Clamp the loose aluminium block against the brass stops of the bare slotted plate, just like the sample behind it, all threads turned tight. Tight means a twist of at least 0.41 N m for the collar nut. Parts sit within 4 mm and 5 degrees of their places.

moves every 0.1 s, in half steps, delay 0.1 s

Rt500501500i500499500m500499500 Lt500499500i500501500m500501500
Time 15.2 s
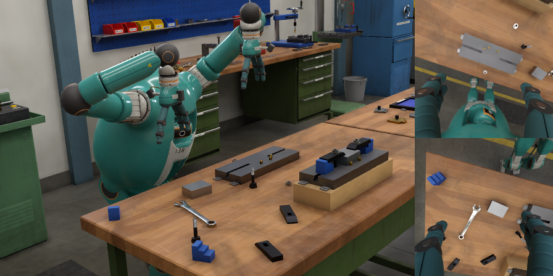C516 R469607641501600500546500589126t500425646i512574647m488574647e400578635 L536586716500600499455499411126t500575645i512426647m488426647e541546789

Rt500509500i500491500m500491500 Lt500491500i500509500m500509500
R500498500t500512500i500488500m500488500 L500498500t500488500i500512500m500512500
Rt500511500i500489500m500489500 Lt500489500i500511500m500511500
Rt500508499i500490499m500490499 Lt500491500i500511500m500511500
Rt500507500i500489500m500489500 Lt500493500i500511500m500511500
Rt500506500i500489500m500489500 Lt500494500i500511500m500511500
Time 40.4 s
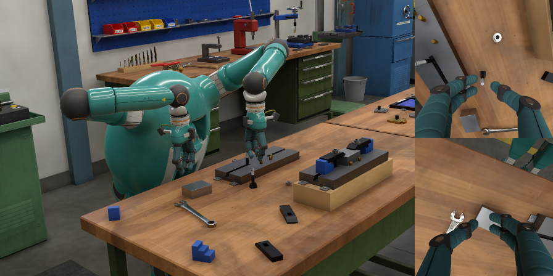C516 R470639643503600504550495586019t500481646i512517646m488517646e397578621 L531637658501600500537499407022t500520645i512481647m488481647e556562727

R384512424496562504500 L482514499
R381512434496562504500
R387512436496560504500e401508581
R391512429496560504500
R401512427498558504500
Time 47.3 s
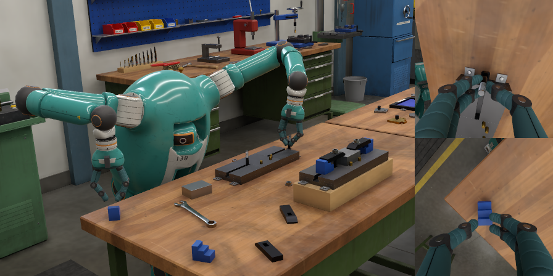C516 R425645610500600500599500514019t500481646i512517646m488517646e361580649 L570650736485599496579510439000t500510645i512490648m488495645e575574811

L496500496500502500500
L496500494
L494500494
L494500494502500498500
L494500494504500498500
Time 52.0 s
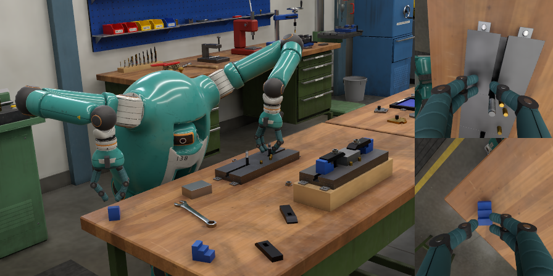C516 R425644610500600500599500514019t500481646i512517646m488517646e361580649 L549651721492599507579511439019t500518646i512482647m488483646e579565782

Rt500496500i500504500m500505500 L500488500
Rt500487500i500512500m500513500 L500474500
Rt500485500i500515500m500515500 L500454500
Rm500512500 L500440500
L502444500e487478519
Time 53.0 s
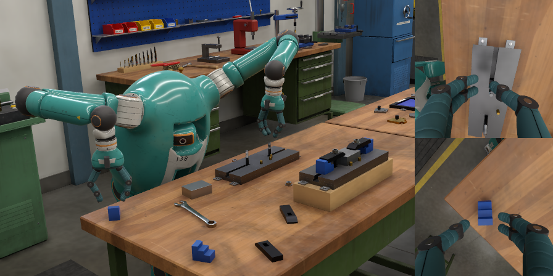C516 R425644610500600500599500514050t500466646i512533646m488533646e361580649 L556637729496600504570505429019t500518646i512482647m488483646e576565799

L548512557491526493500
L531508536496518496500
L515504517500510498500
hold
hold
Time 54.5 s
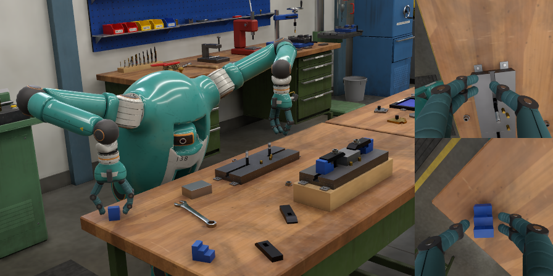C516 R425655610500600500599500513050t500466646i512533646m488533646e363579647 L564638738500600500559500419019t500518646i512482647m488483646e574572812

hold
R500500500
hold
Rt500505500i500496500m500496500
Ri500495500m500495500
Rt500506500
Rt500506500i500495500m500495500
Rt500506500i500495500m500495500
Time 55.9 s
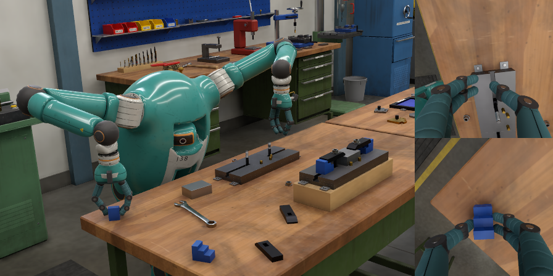C516 R425655610500600500599500513028t500477645i512522646m488523646e363579647 L564638738500600500559500419019t500518646i512482647m488483646e574572812

Rt500519494i500491497m500491497
Rt500518494i500489497m500489497
R502496500i500488496
R502492500
R504488504m500488496
R513482509500504500500
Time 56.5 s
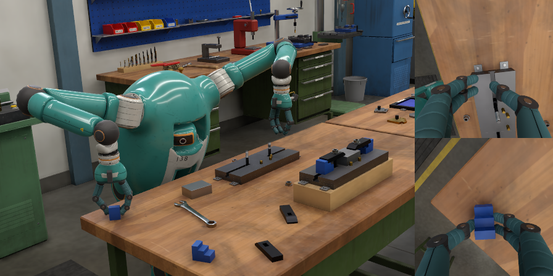C516 R426655610500600500599500513027t500479645i512523647m488523646e363579647 L564638738500600500559500419019t500518646i512482647m488483646e574572812

R536470526500510500500
R559456544500516500500
R581450563500522500500
R593448572500526500500
R603448571500528500500
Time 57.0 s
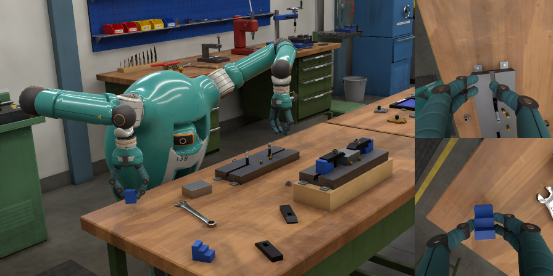C516 R445642625500600500600500494027t500479645i512523647m488523646e369579639 L564638738500600500559500419019t500518646i512482647m488483646e574572812

R605450569500528500500
R607460567500528498500
R607470567500530498500e618492432
R605480575500530498500e630486441
R600490581500528500500e633484453
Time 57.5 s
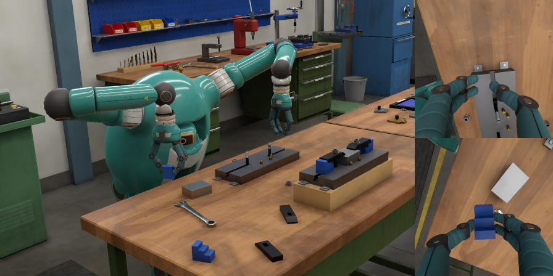C516 R470634642500600499596500472027t500479645i512523647m488523646e398577621 L564638738500600500559500419019t500518646i512482647m488483646e574572812

R594498588502528500500e640484468
R590498586502530498500
R592498584500530498500
R596498580500528498500
R600500579500528498500e638484526
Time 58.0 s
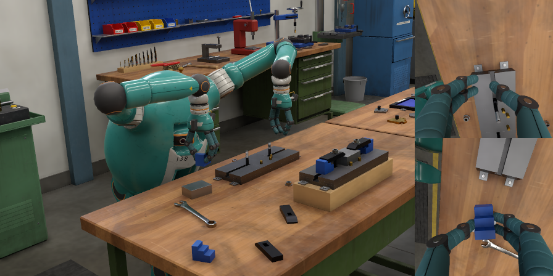C516 R494634665500600500585500448027t500479645i512523647m488523646e437573618 L564638738500600500559500419019t500518646i512482647m488483646e574572812

R597500575500528498500e627482539
R587498568500526498500e609486544
R574498559500522498500e589494542
R549508539500514498500e556500528
R527518520502506498500
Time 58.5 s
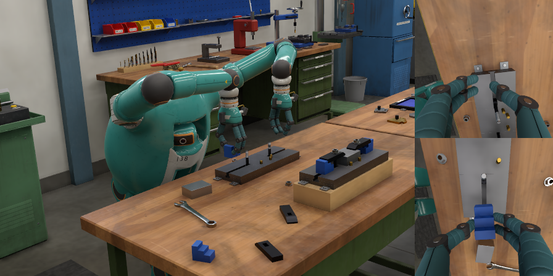C516 R516636683500600499572500431027t500479645i512523647m488523646e464571628 L564639738500600500559500419019t500518646i512482647m488483646e574572812

R508530505502502500500
R500536500
R498532500
R498520500
R500508500
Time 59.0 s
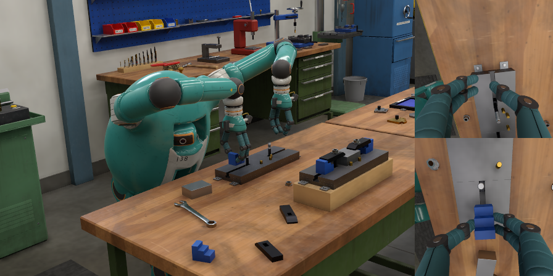C516 R516643683500600500572500430027t500479645i512523647m488523646e467575628 L564639738500600500559500419019t500518646i512482647m488483646e574572812

hold
hold
R498500500502502498500
R496506502
R498512500502502498500
R500516500
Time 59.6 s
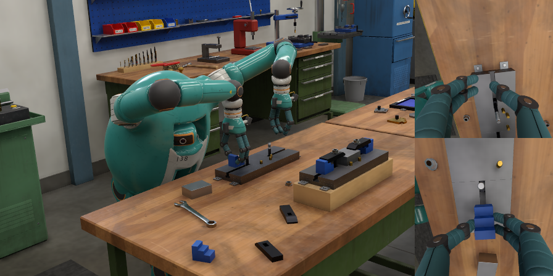C516 R516645683501600501571500430027t500479645i512523647m488523646e466576627 L564638738500600500559500419019t500518646i512482647m488483646e574572812

R500514500
R498510502
hold
Rt500515495i500487495
hold
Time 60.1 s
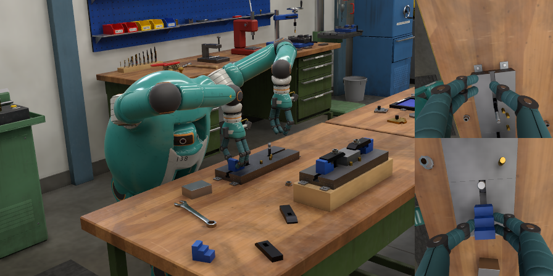C516 R516648683501600502571500430027t500479645i512522646m488523646e466578627 L564638738500600500559500419019t500518646i512482647m488483646e574572812

hold
Rt500508497i500493498m500494498 Lt500508500i500492500m500492500
Rt500501500i500500501m500500501 Lt500517500i500484500m500483500
Rt500499500i500502500m500502500 Lt500524500i500476500m500476500
R500496500t500497500i500503500m500503500 Lt500522500i500478500m500477500
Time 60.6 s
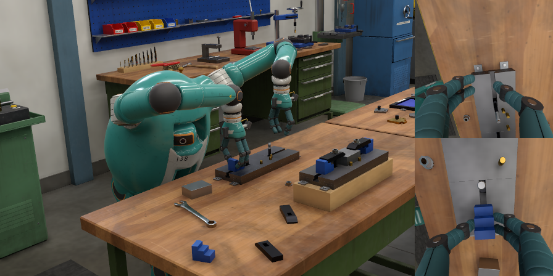C516 R516648683501600502571500429030t500477646i512524647m488524647e466578627 L564638738500600500559500419046t500533646i512469647m488469647e574572812

R500490500t500497499i500504499m500504499
R500482500t500492500i500506500m500506500
R500470500i500504500m500504500 L500496500
R500462500t500495500i500503500 L498492498
R500464496 L489488487i500499500
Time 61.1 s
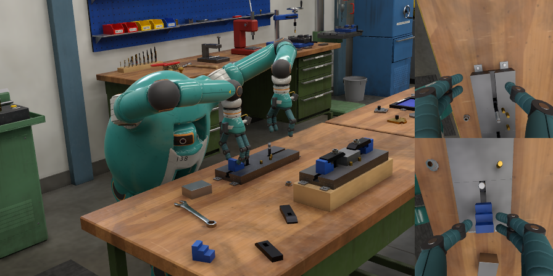C516 R516641683501600501571500430043t500469645i512529646m488529646e465575627 L563637738500600500559500419075t500547646i512455647m488454647e574571812

R497474488e486482499 L474486472
R493486464 L450488445
R488496437 L428490421
R479502407 L417496408
R476502387 L415498404
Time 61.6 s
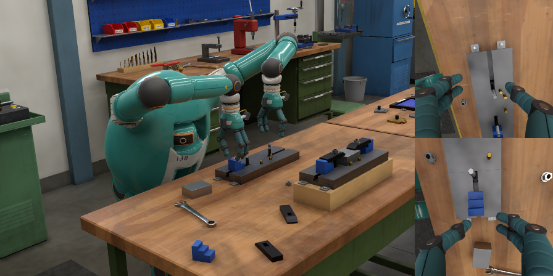C516 R513638670501600502571500430044t500469645i512530646m488529646e455574622 L549635722500600500559500419075t500547646i512454647m488454647e576562790

R476502381 L413500406500498500500
R476504379498500502500e426510477 L413500406e468466364
R476506379e433508485 L413500404e457472367
R474508382 L413500404e449480375
R474508380 L413500404
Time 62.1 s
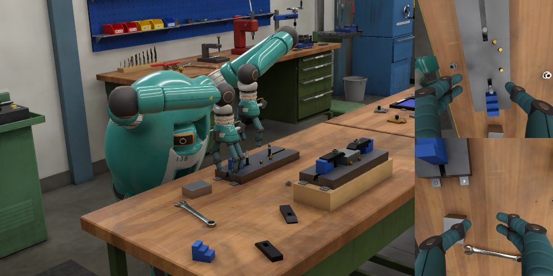C516 R507639638501600501571500429044t500469645i512530646m488529646e435578616 L526635695500600501559501419075t500547646i512454647m488454647e568554753

R474510380 L413500406
R476510379498500502500 L413504404
R476508381 L413510404
R476508381 L413522404e415520404
R474508382 L413534404498502498500e409532408
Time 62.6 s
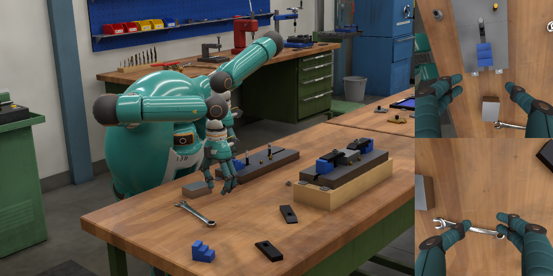C516 R501642606500600501571501429044t500469645i512530646m488530646e427582614 L503637669500600501559501420075t500547646i512454647m488454647e548557724

R476508385e502508498 L415542408e410544416
R479508395e512506499 L422544415498500500500e415550428
R485504423 L441534434
R491504453 L465522458
R496500478 L485510481
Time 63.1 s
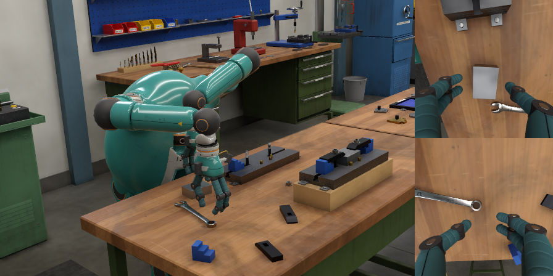C516 R497643582500600501571500429044t500469645i512530646m488530646e429585614 L485647650500600501559500419075t500547646i512454647m488454647e529568707

L496504494
hold
hold
L500508500
L500518498
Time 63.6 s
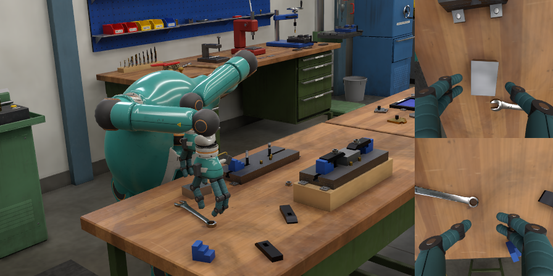C516 R496643581500600500571500429044t500469645i512530646m488530646e429585614 L484648649500600500559500419075t500547646i512454647m488454647e528568706

L498532498
L500540498
L500536500
L500526500
hold
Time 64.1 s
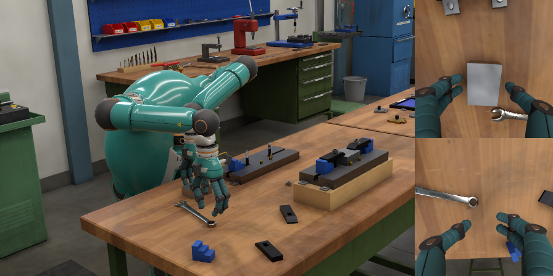C516 R497643581500600500571500429044t500469645i512530646m488530646e429585614 L484656649500600500559500419075t500547646i512454647m488454647e528573704

L500504500
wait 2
Rt500497500i500503500m500504500 Lt500496500i500505500m500505500
hold
Rm500503500 Lm500505500
Lt500496500i500505500m500505500
Lt500496500i500505500m500505500
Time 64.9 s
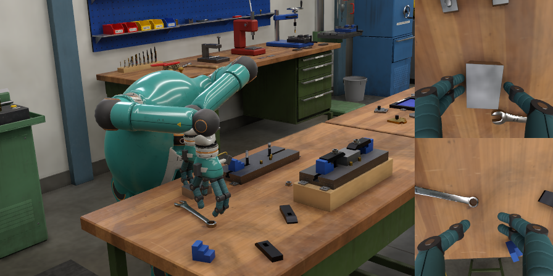C516 R496643581500600500571500429049t500466645i512532646m488533646e429585614 L484657649500600500559500419067t500543646i512459647m488459647e528573704

Lt500496500i500505500m500505500
Lt500495500i500505500m500505500
Lt500495500i500505500m500505500
Lt500495500i500505500m500505500
Lt500495500i500501500m500501500
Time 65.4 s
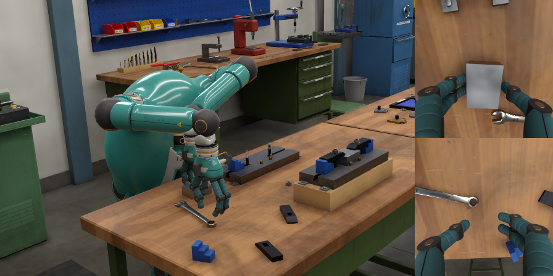C516 R496643581500600500571500429049t500466645i512533646m488533646e429585614 L484657649500600500559500419053t500536646i512466647m488466647e528573704

Lt500496499i500503499m500503499
Lt500487497i500509498m500509498
Lt500480494i500516496m500516496
Lt500478493i500518496m500518496
L500498500t500477493i500519496m500518496
L500494500t500478494
L500486502
R500500500 L502478504
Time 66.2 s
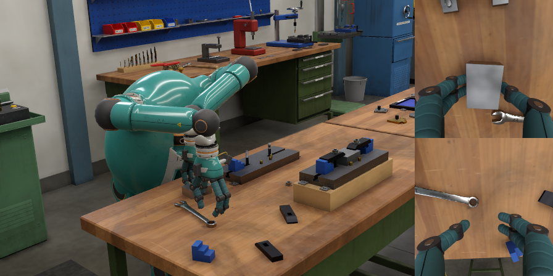C516 R497643581500600500571500429049t500466645i512533646m488533646e429585614 L484656649500600500559500419050t500534645i512466646m488466646e528573704

L517462517
L537440536500498500500
L560424558500494500500
L578422579500492500500
L588432590500492500500
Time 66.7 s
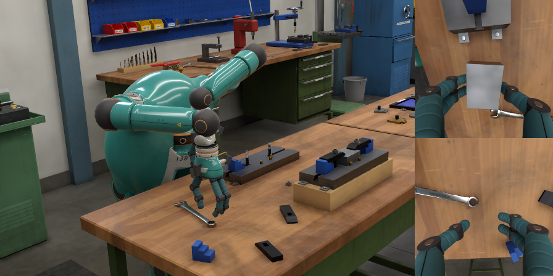C516 R497643581500600500571500429049t500466645i512533646m488533646e429585614 L496641661500600499562499421050t500534645i512466646m488466646e541560716

L593446594502490500500
L593466594502490500500e579466601
L593484594502492500500e573478603
L593496594502492500500e570492605
L593498594502492500500e566502610
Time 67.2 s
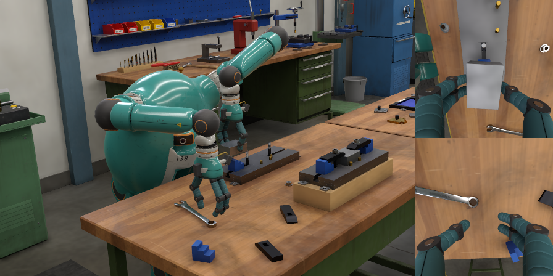C516 R496643581500600500571500429049t500466645i512533646m488533646e429585614 L520633686500600499568499426050t500534645i512467646m488466646e562552744

L586498588502492500500e556506608
L578498577502492500500e543510599
L556504556502494500500e527512572
L532512532
L513526513
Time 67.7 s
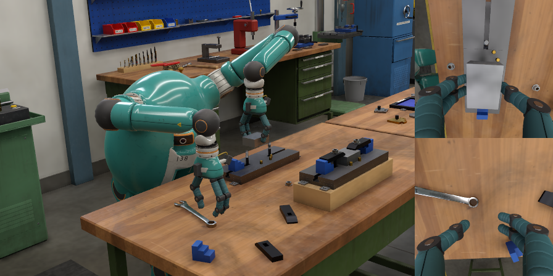C516 R497643581500600500571500429049t500466645i512533646m488533646e429585614 L537634704500600500572500430050t500534645i512467646m488466646e572555766

L502540502
L500544500
L500532500
L500518500
hold
